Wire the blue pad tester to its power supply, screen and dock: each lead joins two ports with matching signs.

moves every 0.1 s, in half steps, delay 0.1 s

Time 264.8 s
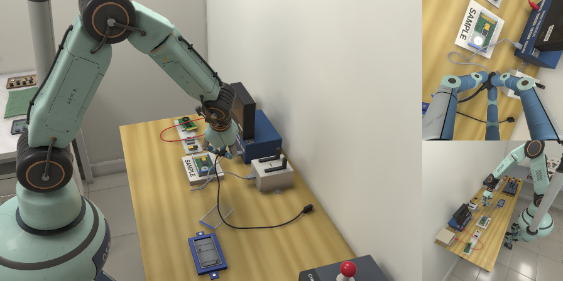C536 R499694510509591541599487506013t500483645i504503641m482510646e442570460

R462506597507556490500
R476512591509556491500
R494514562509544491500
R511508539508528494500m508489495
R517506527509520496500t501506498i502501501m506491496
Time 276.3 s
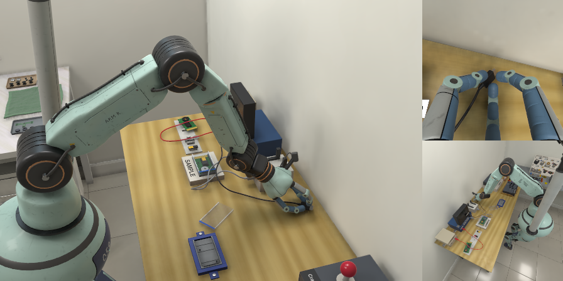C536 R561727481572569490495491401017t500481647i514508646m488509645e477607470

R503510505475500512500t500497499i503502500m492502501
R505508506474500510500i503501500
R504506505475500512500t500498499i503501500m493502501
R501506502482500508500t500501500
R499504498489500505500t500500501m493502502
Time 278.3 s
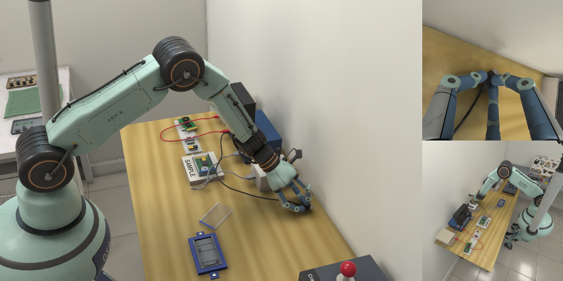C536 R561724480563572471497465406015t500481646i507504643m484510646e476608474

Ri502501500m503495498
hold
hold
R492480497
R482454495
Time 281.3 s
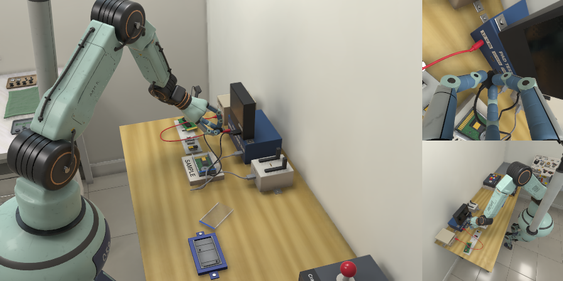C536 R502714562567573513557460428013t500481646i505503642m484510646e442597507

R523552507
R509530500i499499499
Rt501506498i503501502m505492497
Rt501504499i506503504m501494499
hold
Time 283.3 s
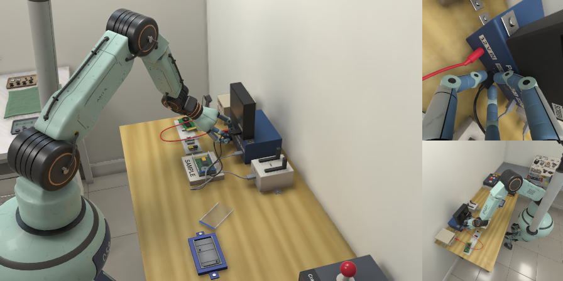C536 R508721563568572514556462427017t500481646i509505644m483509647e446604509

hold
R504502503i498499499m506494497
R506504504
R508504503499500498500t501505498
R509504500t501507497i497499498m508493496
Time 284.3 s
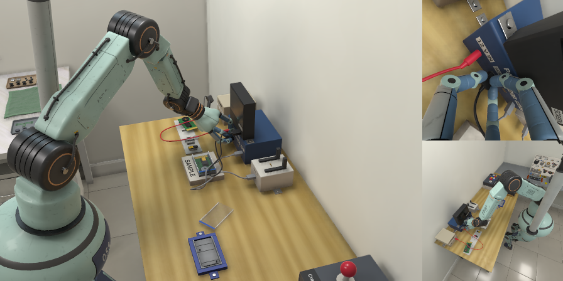C536 R510721564569571514556461427009t500482645i502501640m484509646e447605510

R512502503
R512502503501500497500
hold
hold
hold
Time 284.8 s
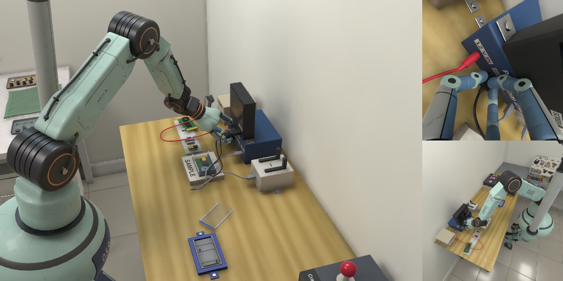C536 R510722564569571514555461427009t500482645i499500638m484509646e447605510

R504500500
R500502500
R500502500
Rt500508496m511491494
R502500499t500502499m503496498
Rt500499500i501501500m499500500
Rt500497500i503502500m497501500
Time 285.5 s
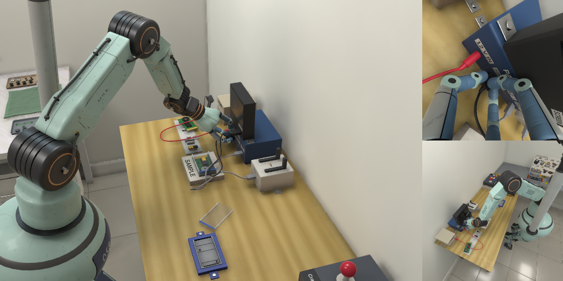C536 R510722564569571514555461426009t500482646i499500638m484510646e447605510

Rt500495500i505503501m496502500
hold
Rt500498500
Rt500501500i504502502m500499500
Ri505502502m500499500
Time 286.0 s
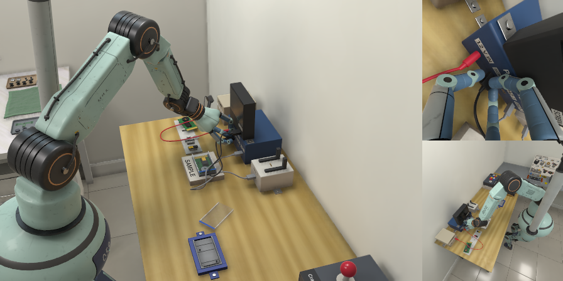C536 R510722564570570514555460427015t500478646i502501637m480512646e447605510

Ri505503502
R500500500i506503503
R497500499
R490496498i506503503
R479482497i505503503
R470466496t500499500i506504503
R470460496i509505504
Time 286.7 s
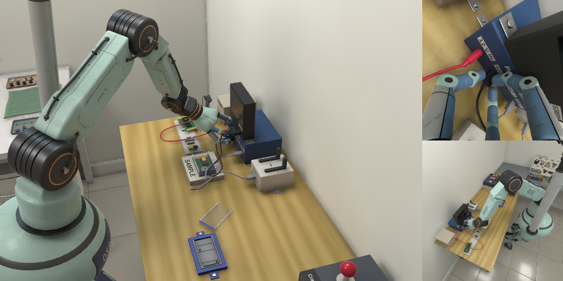C536 R507719563570570514555460426020t500478646i508504641m480511646e445601509

R474466497t500498500i510506504m499501500
R484482499t500498501i508505504
Ri506503503m499501501
Ri504502502
hold
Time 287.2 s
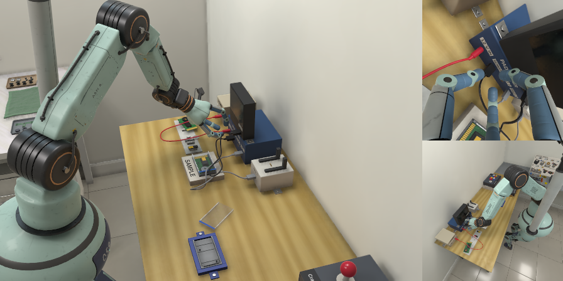C536 R502713563570570514555460427031t500475647i519511646m479512646e442597507

R497498499t500494500i506504500m495503500
R482494500501494502500t500492500i508505500m493504500
R468490502502484504500
R462492504502468508500i504502500
R467500504502454514500
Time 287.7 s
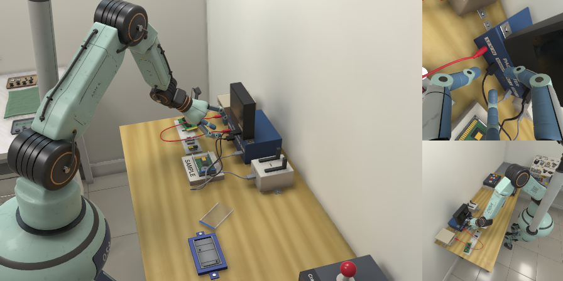C536 R497712563567572521562462431047t500468647i527516647m473516647e440593504

R471504505501448517500
R471506505497446517500
R472506506492446517500
R472506506487446515500
R475506507484448512500
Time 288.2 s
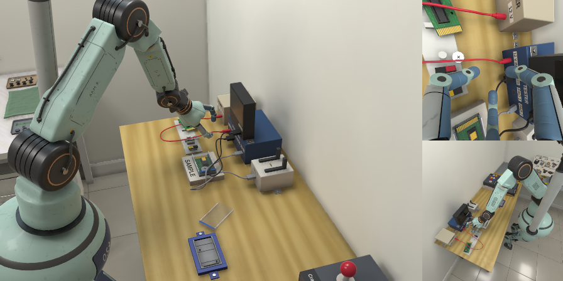C536 R488713566539581544591472470049t500467647i528516646m472517647e445588496

R476506509483450510500
R481504507485462507500
R487502506493472503500
R490500507497478504500
R489502505497480504500
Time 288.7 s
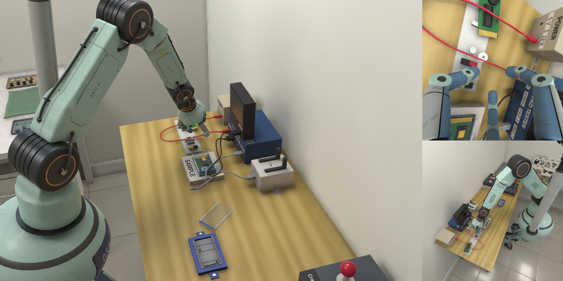C536 R482715567518588543597476508049t500467647i528516646m472517647e446589495

R491502504497480504500
R486504504494474505500
R481506507489460505500
R476506509484450503500
R476506509479448499500
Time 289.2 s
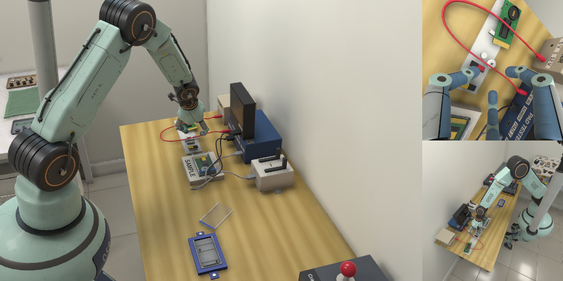C536 R478716568502592540591482537049t500467647i528516646m472517647e448591496

R479514507479456497500
R485524507483470497500
R493522503489484496500
R496510502
R498502501500498500500
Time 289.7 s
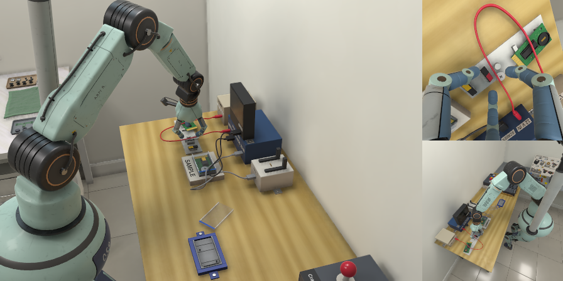C536 R473721569495597525576487564049t500467647i528516646m472517647e448596502

hold
hold
hold
R499514507
R500526513
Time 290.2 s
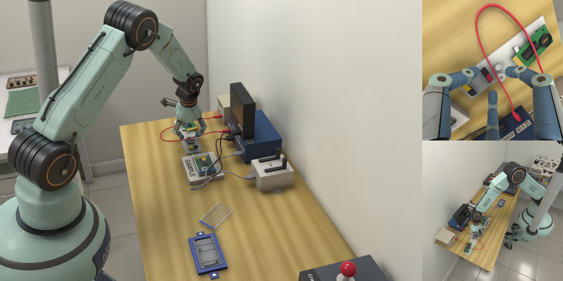C536 R473721570495597526575487565049t500467647i528516646m472517647e448597502

R500528513
R501522506
R501514502
R500508500
R500506500
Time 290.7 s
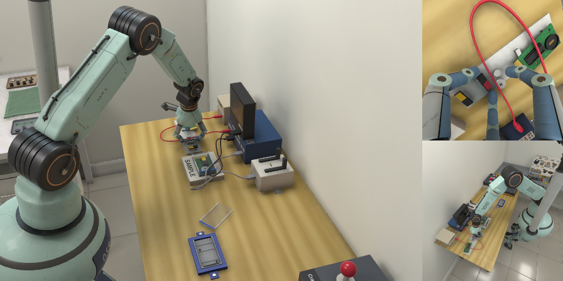C536 R473727572495597526575487565049t500467647i528516646m472517647e449601505

hold
hold
Rt500505500i496498500m505497500
hold
Rt500505500i496498500
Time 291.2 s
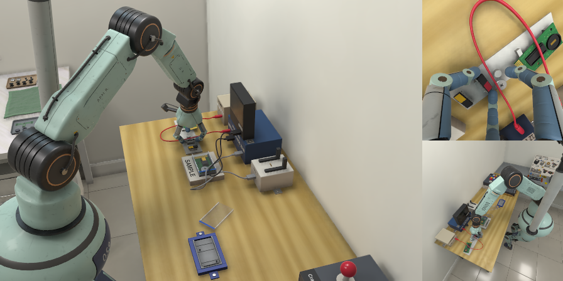C536 R473727572495597526575487565042t500471647i526515646m475515647e449601505

Rm502498499
Rt500503499i496498499m504497498
R500498500
Rt500504499i497498499m504497499
R500496500
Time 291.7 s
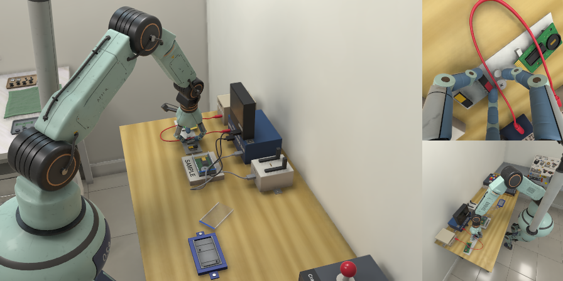C536 R473727572495597526575487565036t500473647i521512646m478514646e449601505

R500494500
R500490500m503496499
R500488500
R500492500
hold
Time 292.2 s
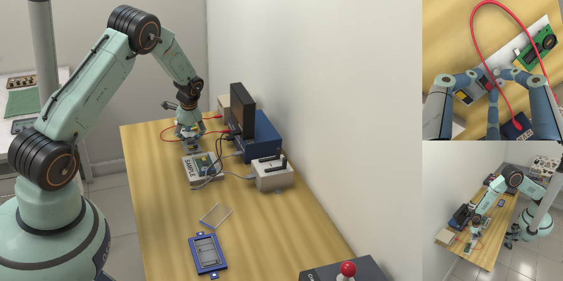C536 R473725572495597526575487565035t500473647i521512645m478514647e449600504

hold
R501500497510498502500
R501500493520498506500
R504498489525498506500
R504500489525496506500
